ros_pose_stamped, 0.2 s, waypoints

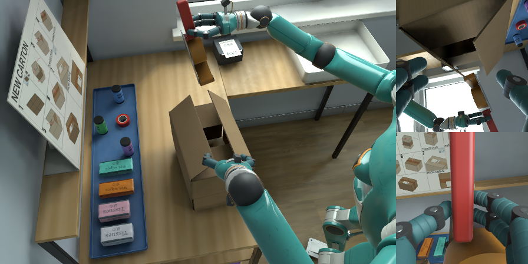R 784 -194 458, 85 53 -2, 53 -84 -8, 16, tips 0 -17 145, 12 17 146, -12 15 146. L 546 170 354, 35 -64 -68, 93 30 20, 80, tips 0 49 146, 12 -48 147, -12 -48 147. Base. Camera 437 638 1144, 22 -54 -81, -94 -35 -2
right_pose: {position: {x: 0.7837, y: -0.1935, z: 0.4577}, orientation: {x: -0.694, y: -0.169, z: -0.663, w: 0.223}}
right_gripper: {position: 0.0158}
right_thumb: {thumb_x: 0.0000, thumb_y: -0.0168, thumb_z: 0.1447}
right_index: {index_x: 0.0115, index_y: 0.0166, index_z: 0.1463}
right_middle: {middle_x: -0.0115, middle_y: 0.0155, middle_z: 0.1457}
left_pose: {position: {x: 0.5458, y: 0.1698, z: 0.3540}, orientation: {x: 0.571, y: 0.717, z: -0.154, w: 0.369}}
left_gripper: {position: 0.0796}
left_thumb: {thumb_x: 0.0000, thumb_y: 0.0490, thumb_z: 0.1460}
left_index: {index_x: 0.0115, index_y: -0.0476, index_z: 0.1468}
left_middle: {middle_x: -0.0115, middle_y: -0.0478, middle_z: 0.1469}
base: {forward: 0.0000, left: 0.0000, turn_left: 0.000}

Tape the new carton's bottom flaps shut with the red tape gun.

right_pose: {position: {x: 0.7985, y: -0.1987, z: 0.4517}, orientation: {x: -0.672, y: -0.084, z: -0.663, w: 0.320}}
right_gripper: {position: 0.0008}
right_thumb: {thumb_x: 0.0000, thumb_y: 0.0087, thumb_z: 0.1318}
right_index: {index_x: 0.0115, index_y: -0.0051, index_z: 0.1373}
right_middle: {middle_x: -0.0115, middle_y: -0.0032, middle_z: 0.1379}
left_pose: {position: {x: 0.5626, y: 0.1387, z: 0.3440}, orientation: {x: 0.452, y: 0.786, z: -0.206, w: 0.369}}
left_gripper: {position: 0.0798}
left_thumb: {thumb_x: 0.0000, thumb_y: 0.0493, thumb_z: 0.1460}
left_index: {index_x: 0.0115, index_y: -0.0480, index_z: 0.1468}
left_middle: {middle_x: -0.0115, middle_y: -0.0477, middle_z: 0.1469}
base: {forward: 0.0000, left: 0.0002, turn_left: 0.000}
